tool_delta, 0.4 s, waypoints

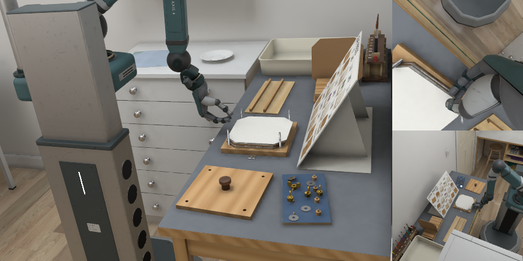R 24 646 1401, 87 42 -26, -36 90 25, 7, tips 16 37 123, 21 58 125, 6 59 124. Base. Camera 711, -5 44 90, 99 12 0

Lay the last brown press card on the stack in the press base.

R493455462470506495504t500497501i500502501m498501501 B500500500
